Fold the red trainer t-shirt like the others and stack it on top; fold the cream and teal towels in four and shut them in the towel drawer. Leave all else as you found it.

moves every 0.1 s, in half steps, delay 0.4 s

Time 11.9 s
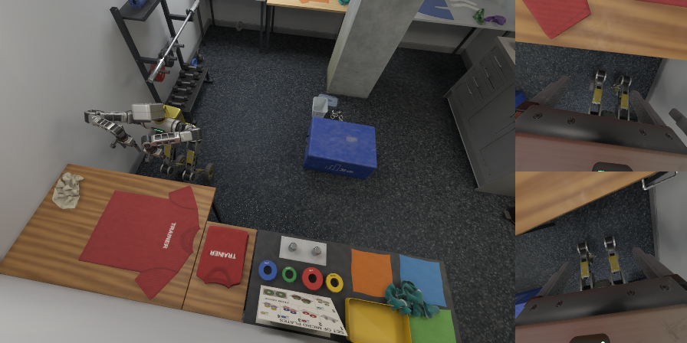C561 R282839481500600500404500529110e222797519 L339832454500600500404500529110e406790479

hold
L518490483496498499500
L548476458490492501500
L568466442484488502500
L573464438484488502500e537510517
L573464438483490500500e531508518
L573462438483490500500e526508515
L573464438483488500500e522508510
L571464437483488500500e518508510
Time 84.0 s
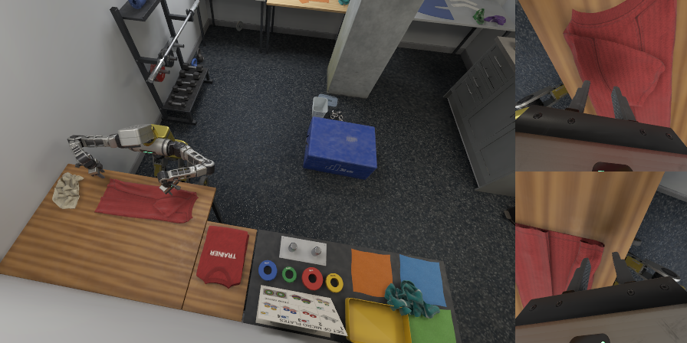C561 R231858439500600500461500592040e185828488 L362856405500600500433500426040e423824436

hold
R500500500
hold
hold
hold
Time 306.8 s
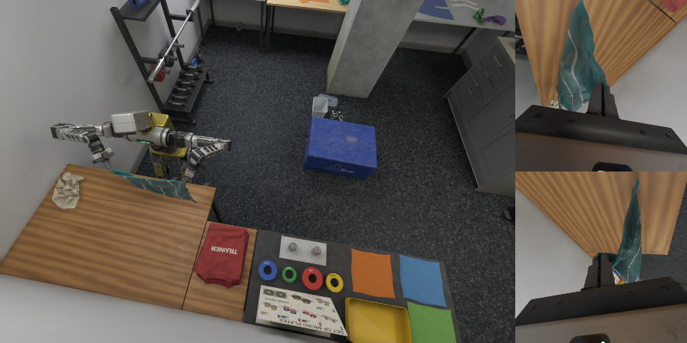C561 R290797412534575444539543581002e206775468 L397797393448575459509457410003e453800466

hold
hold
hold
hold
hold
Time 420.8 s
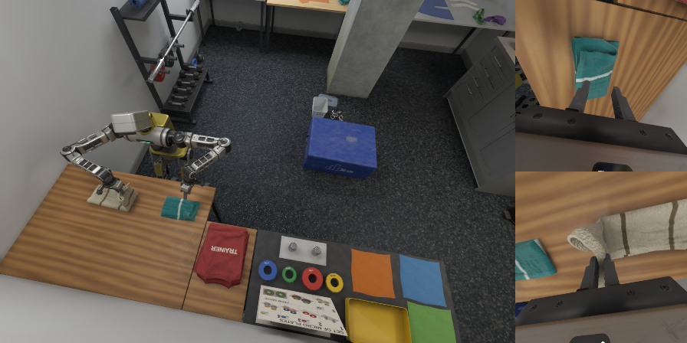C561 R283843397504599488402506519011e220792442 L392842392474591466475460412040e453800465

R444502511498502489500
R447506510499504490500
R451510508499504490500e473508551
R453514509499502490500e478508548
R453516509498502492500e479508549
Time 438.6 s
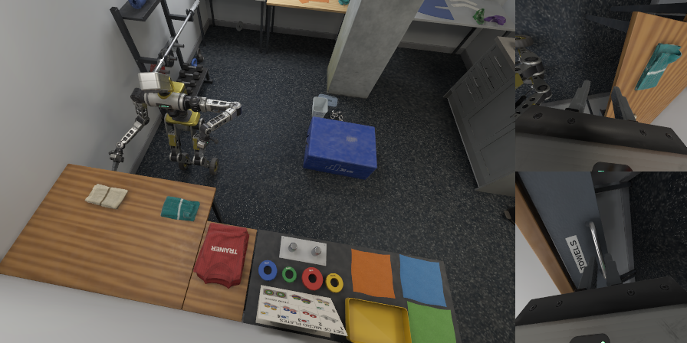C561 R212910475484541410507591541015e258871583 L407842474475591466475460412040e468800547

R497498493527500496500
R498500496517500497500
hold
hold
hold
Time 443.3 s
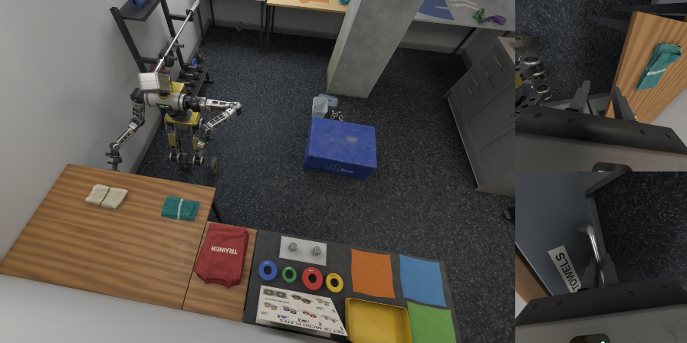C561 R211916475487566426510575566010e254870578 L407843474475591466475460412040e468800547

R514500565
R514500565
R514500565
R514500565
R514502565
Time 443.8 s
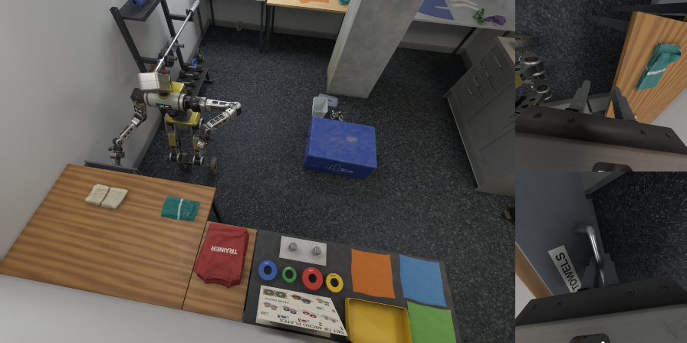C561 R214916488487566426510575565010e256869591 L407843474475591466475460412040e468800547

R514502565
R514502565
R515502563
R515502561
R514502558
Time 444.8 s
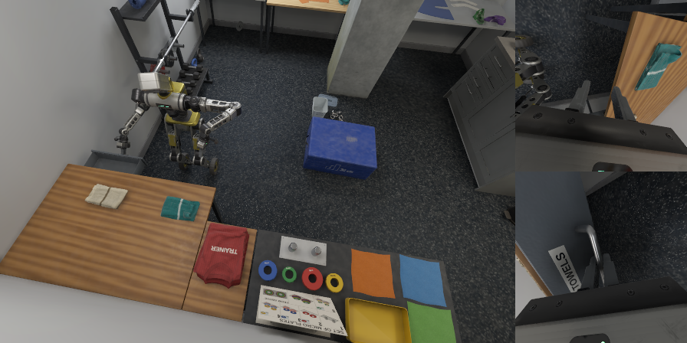C561 R218916514487566426510575565010e261861615 L407843474475591466475460412040e468800547

hold
hold
R508502517
R509502523
R509502526
R510502528
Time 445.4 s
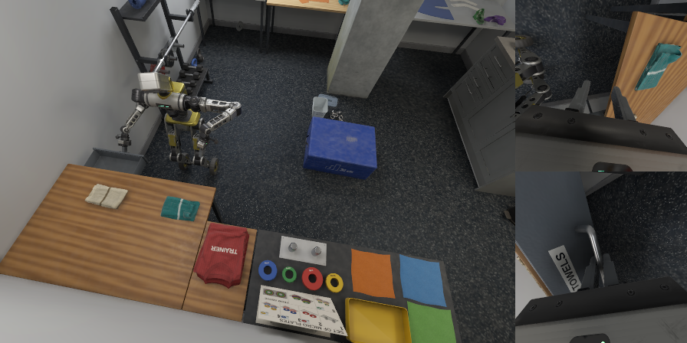C561 R219916519487566426510575565010e261859619 L407843474475591466475460412040e468800547

R510502528
R510502528
R510502528
R510502528
R510502528
R510502528
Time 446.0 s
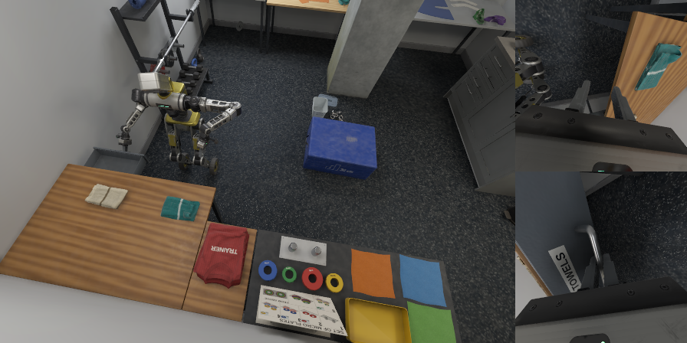C561 R219916521487566426510575565010e262857621 L407843474475591466475460412040e468800547

R510502528
R510502528
R510502528
R510502528
R510502528
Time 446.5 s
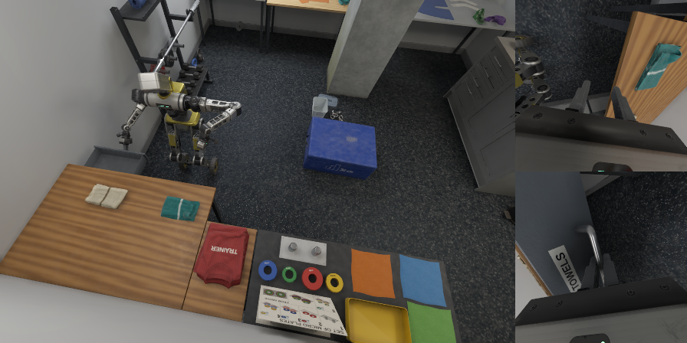C561 R220916524487566426510575565010e262855624 L407843474475591466475460412040e468800547

R510502528
R510502528
R511502527
R510500528
R510500528
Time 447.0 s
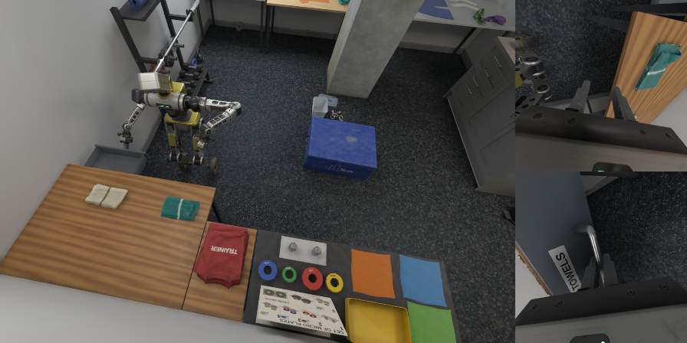C561 R220916528487566426510575565010e263853626 L407843474475591466475460412040e468800547

R510500528
R510500528
R510500528
R510500528
R510500528
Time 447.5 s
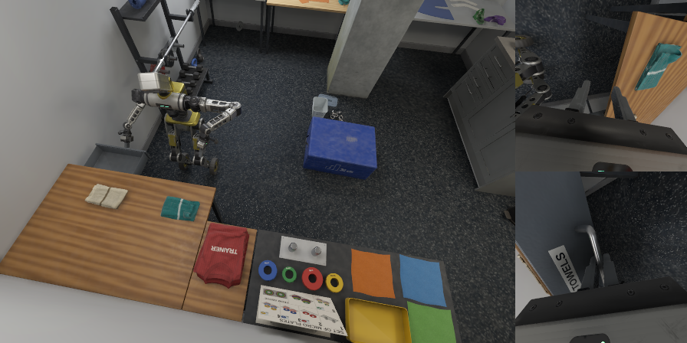C561 R221916531487566426510575565010e263852628 L407843474475591466475460412040e468800547

R510500528
R510500528
R510500528
R510500528
R510500528
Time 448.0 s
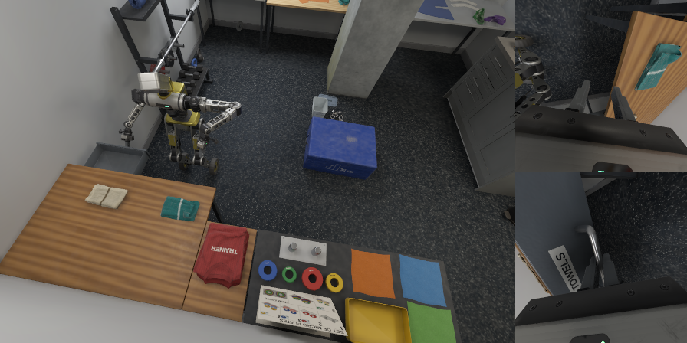C561 R221916534487566426510575565010e264850630 L407843474475591466475460412040e468800547

R512500529
R512500529
R511500527
R511500527
R513500528
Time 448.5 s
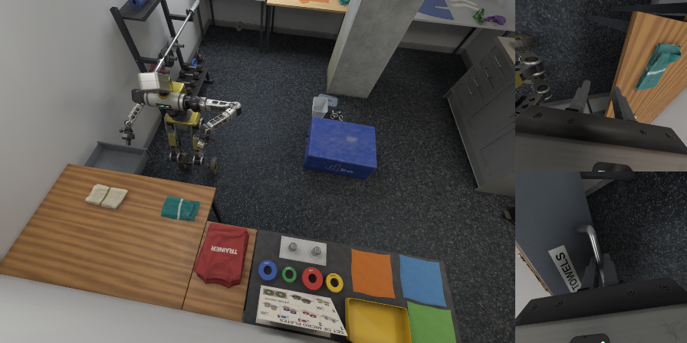C561 R222916536487566426510575565010e264848632 L407843474475591466475460412040e468800547

R512500529
R512500529
R513500528
R513500528
R513500528
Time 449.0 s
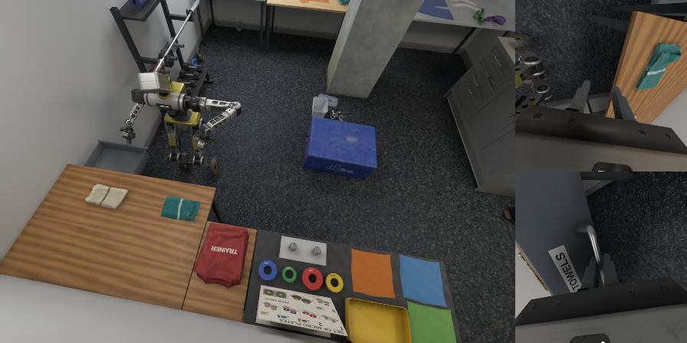C561 R222916539487566426510575565010e265846634 L407843474475591466475460412040e468800547

R513500528
R513500528
R512500529
R512500529
R513500528
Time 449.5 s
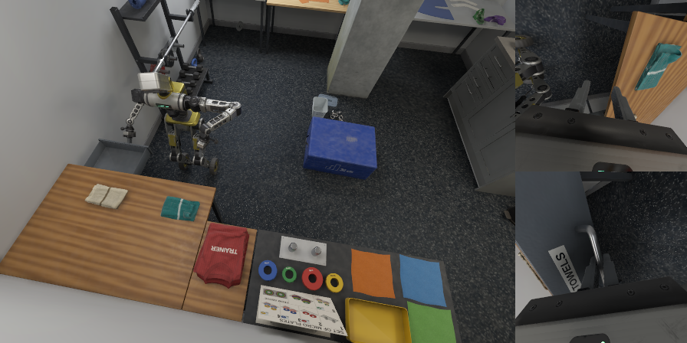C561 R223916543487566426510575565010e266845635 L407843474475591466475460412040e468800547

R513500528
R513500528
R513500528
R512500529
R513500531
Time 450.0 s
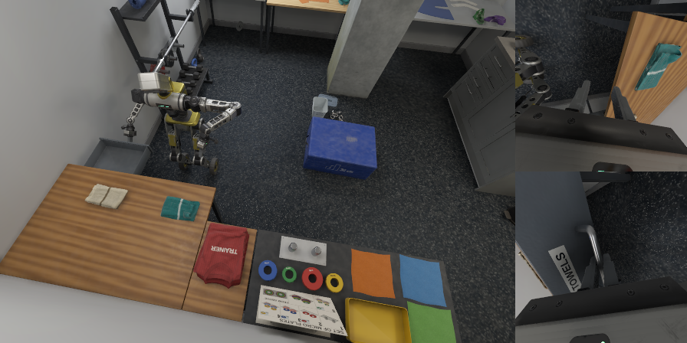C561 R223916546487566426510575565010e268843637 L407843474475591466475460412040e468800547

R513500531e527494511
R513500528e529498507
R513500528
R513500528
R513500528e525494510
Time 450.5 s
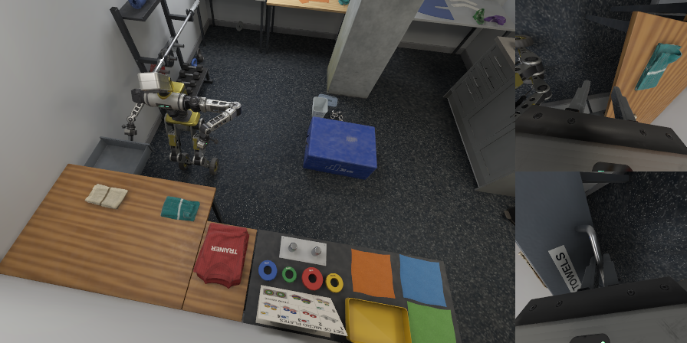C561 R224916549487566426510575565010e270843638 L407843474475591466475460412040e468800547

R513500528e528496509
R513498528e526494508
R513498531
R513498528
R513498528
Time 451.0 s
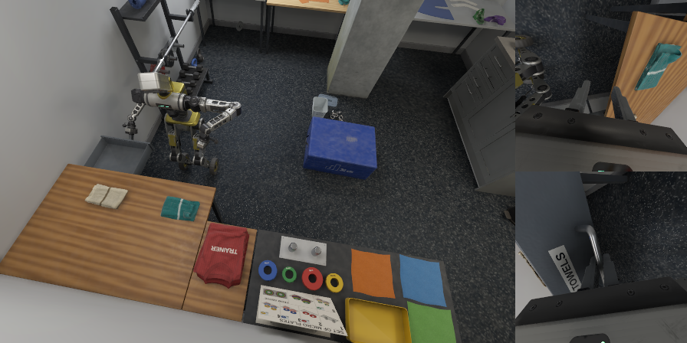C561 R224916552487566426510575565010e275844638 L407843474475591466475460412040e468800547

R513498528e527496506
R513498531
R513498528
R515498532
R514498536e530492506
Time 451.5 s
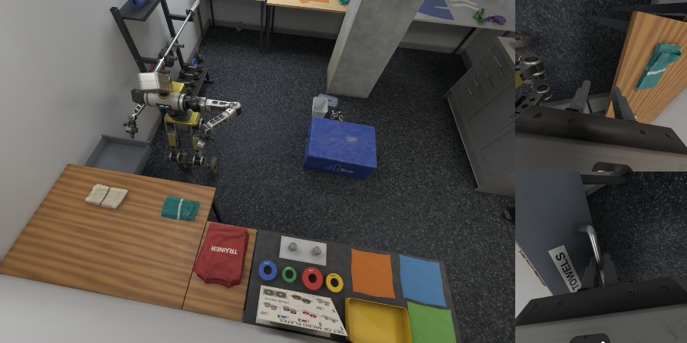C561 R225916555487566426510575565010e278844639 L406842474475591466475460412040e468800547

R502498501500500500500e498500499
hold
hold
hold
L502500501
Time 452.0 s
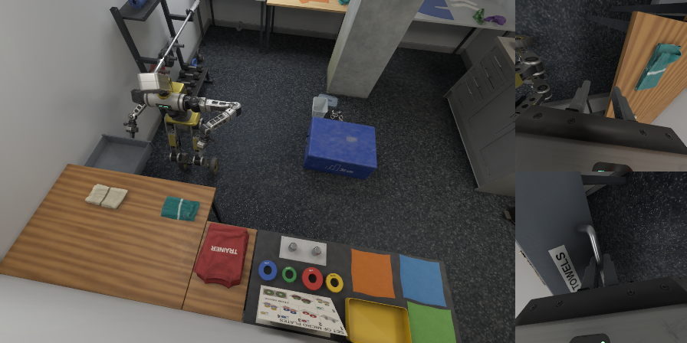C561 R225916556487566426510576565010e281845638 L406842473475591466475460412040e468800547

hold
R502498501500500500520
hold
R501498503
R501500503
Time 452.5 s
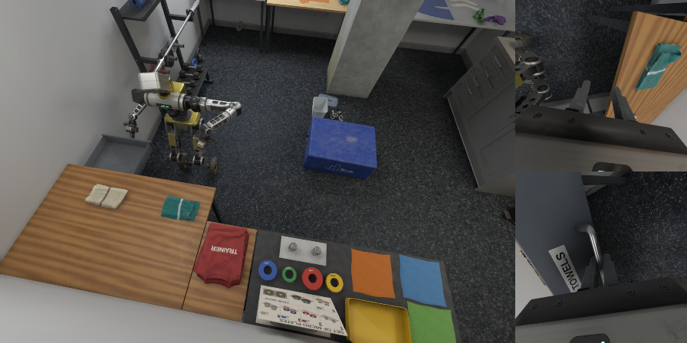C561 R225916556487566426510575565010e280845638 L407843474475591466475460412040e468800547

hold
hold
R502492508e509498504
R505470535e543494507
R508450549504502498505e562488508 L498500499500498500503
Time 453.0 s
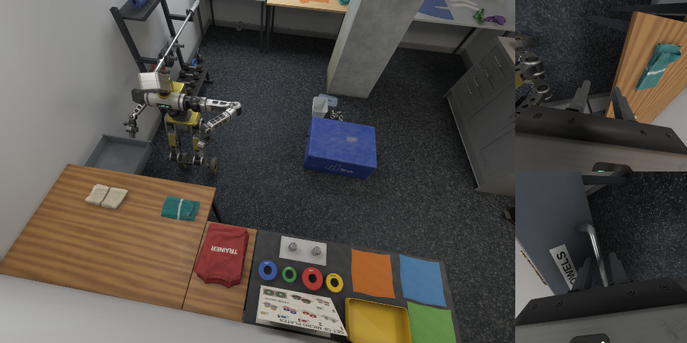C561 R225915556487566426510575565030e280844638 L407843474475591466475460412040e468800547

R507444529510506492500e538482508 L492502494502490501500
R502448504518510488505e506484509 L485504490506484502500
R499450494523514484500e494494506 L483504489506482502500
R499450494523514484505e491504499 L485504490506482502505
R499448494520514485500e486510493 L485504490506482502500
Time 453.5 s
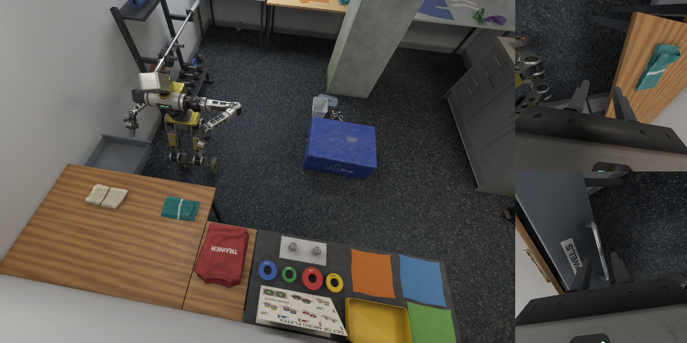C561 R227906563487569428513573567035e289842640 L406843474475591466478461411043e467800546

R500448493520516485505e478516490 L485504490506482502500
R502450494523516484500e468520486 L484504492506480502500
R501450488520514485500e461530479 L482504488506480502500
R502452465515516488500e456548461 L475506483506476502500
R504456445510518492500e442550454 L468508479508474503503
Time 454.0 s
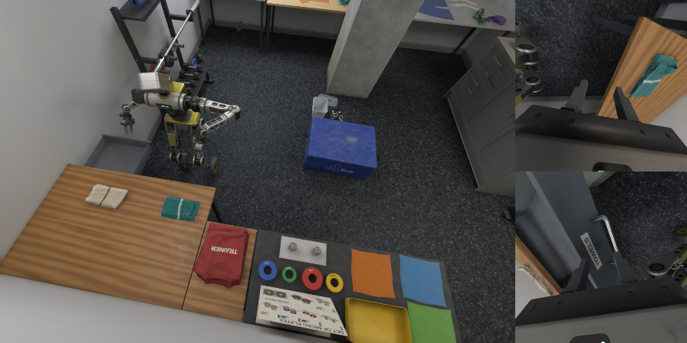C561 R226892562490583446532555577050e286843640 L402844471479592468495466406048e465801537

R503456435507518493500e423536453 L466508475508472503500
R503456435507518493500e408520455 L466508475508472503500
R505456436507518493500e397506452 L467508478508472503500
R509460433507520493500e397498445 L467508478507472500500
R517470432506522492500e399484446 L468510479506474502500
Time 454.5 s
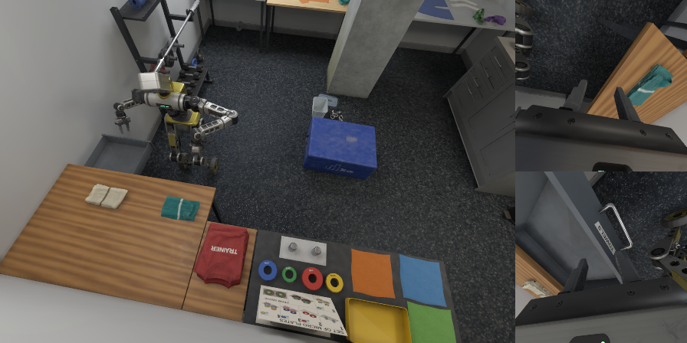C561 R227879551491591459549540577050e271853630 L395846466485594470517473405051e461803525

R527482431504524493500e403474447 L471512483504476501500
R531486432503524492500e409470439 L472512484504476501500
R530484431503524492500e407456430 L472510481504476501500
R531486429504524491500e405440422 L472512481503478502500
R532486430504524491500e419442412 L472512484503478502500
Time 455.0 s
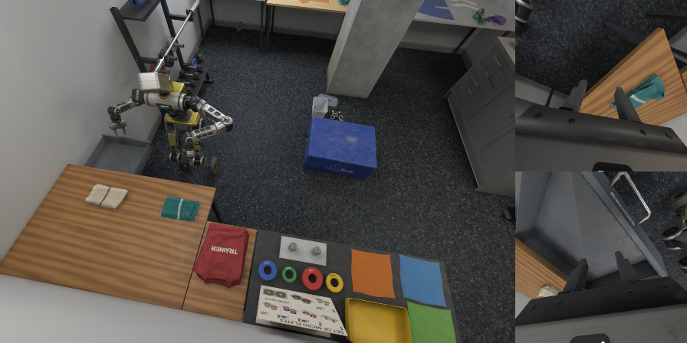C561 R231870533489594467565532569050e243851615 L386848460491596473541479411051e452804512

R532486430503524492500 L472512484504476501500
R531486432503522492500e451452402 L472512484504476501500
R527486439503522492500e468464408 L472510484504480501500
R525486442503522492500e493498413 L476508486503482499500
R530488438503520492500e513522410 L476508486502480501500
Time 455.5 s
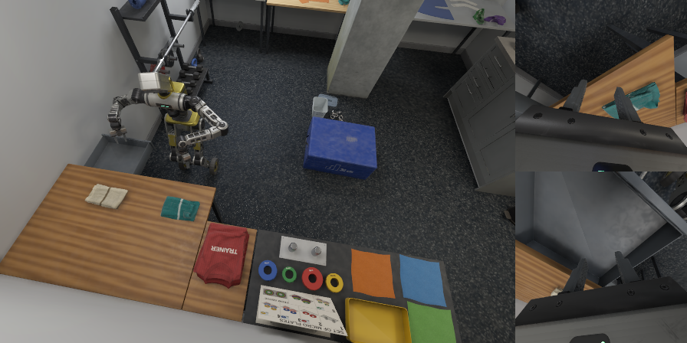C561 R238867516489595472580525555050e224840598 L379851456495597475558483421051e446805505

R533488433503520492500e519518404 L472512484503478502500
R535490430503522495500e519508404 L471514483504476501500
R537494431502524497500e524500407 L469512482503476499500
R540498430501522498500e525494413 L470512480501478498500
R541498431501522498500e527488417 L470512480501478498500
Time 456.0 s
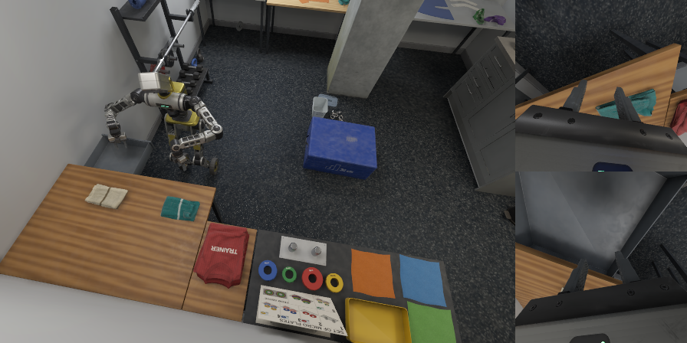C561 R246863497489597479592518536050e219836567 L371854451499598478575486435051e435807497

R539500432501522498500e531482422 L470512480503478499500
R539500432501522498500e532476427 L469510482503478499500
R540500433501522498500e534472429 L469512482501476498500
R540500433501522498500e537468431 L469512482501476498500
R539500432503524499500e540462433 L470510480501478498500
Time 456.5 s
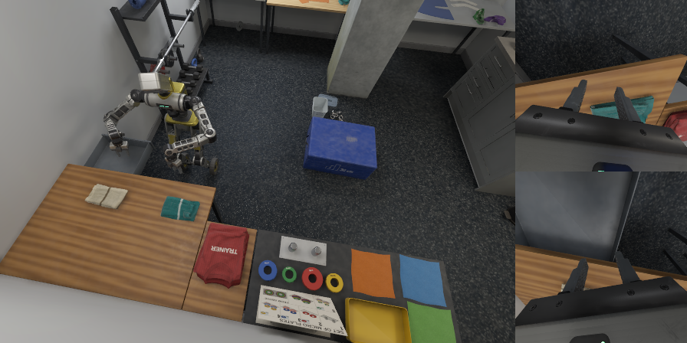C561 R257862478487598484598515516050e226834543 L363858446505598481587487452051e423808490

R539500432501524498500e545462436 L470510480501478498500
R539500432501522498500e556472439 L469512482503478499500
R537500434501522498500e565482443 L469512482503478499500
R528500454501516498500e547486462 L477508487500484500500
R512500482500506500500e519494486
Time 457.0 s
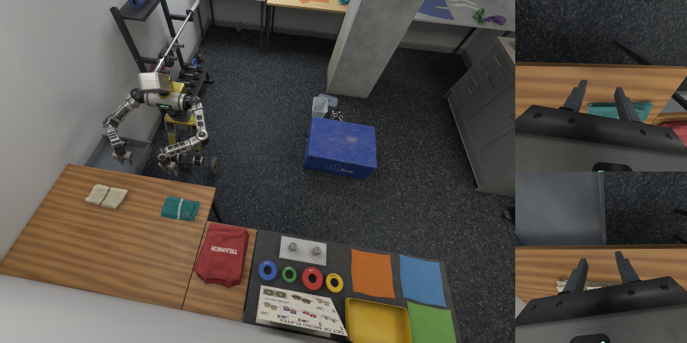C561 R266862462485598489599515496050e235826528 L355860441509598485594486470051e413809487

hold
L500500500500500500500
L501500498
hold
hold
